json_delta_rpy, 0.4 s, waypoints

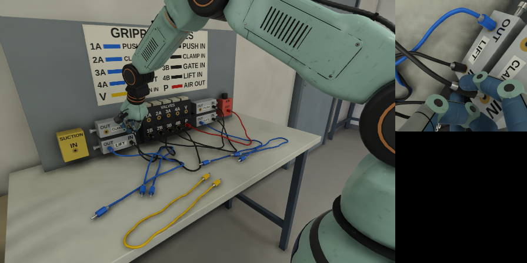R 705 113 116, 45 1 -89, 89 0 45, 20, tips 0 28 102, 11 0 142, -14 2 145. Base. Camera -42 385 413, 72 -58 -37, -63 -78 -1

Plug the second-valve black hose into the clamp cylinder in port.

{"arm": {"position": {"x": 3.9, "y": -3.3, "z": 0.0}, "rotation": {"roll": -0.1, "pitch": -0.1, "yaw": 0.1}, "grip": 0.03, "thumb": {"thumb_x": 0.0, "thumb_y": 0.1, "thumb_z": -0.1}, "index": {"index_x": -15.7, "index_y": -0.8, "index_z": -7.8}, "middle": {"middle_x": 17.4, "middle_y": -3.1, "middle_z": -8.8}}, "base": {"forward": 0.0, "left": -0.1, "turn_left": 0.0}}
